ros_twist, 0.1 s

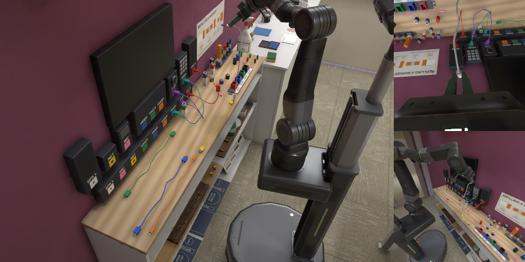R 405 -392 487, 67 -11 -74, 16 99 0, 11. Base. Camera 206 1036 1113, 18 -72 -67, -97 -25 0

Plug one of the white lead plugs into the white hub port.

twist: {linear: {x: 0.010, y: 0.082, z: -0.034}, angular: {x: 0.03, y: 0.32, z: 0.19}}
gripper: {position: 0.000}
cmd_vel: {linear: {x: 0.000, y: 0.000}, angular: {z: 0.00}}
